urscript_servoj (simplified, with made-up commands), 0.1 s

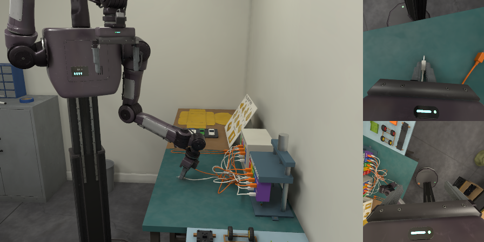R joints 161 -5 -136 92 -27 69 -162, 442 36 591, 0 0 -100, 0 -100 0, 110. L joints -13 -7 41 88 25 -96 155, 189 397 16, -28 -25 -93, -66 75 0, 11. Torso joints 921. Base. Camera 1366 -211 706, -85 44 -29, 45 89 0
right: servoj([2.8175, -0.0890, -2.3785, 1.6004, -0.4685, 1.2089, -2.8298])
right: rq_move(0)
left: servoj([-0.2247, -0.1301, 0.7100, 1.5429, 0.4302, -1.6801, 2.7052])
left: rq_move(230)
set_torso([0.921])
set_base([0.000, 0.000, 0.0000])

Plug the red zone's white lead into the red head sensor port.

left: servoj([-0.2295, -0.1294, 0.7065, 1.5548, 0.4323, -1.6896, 2.7060])
left: rq_move(255)
set_base([0.000, 0.000, 0.0001])
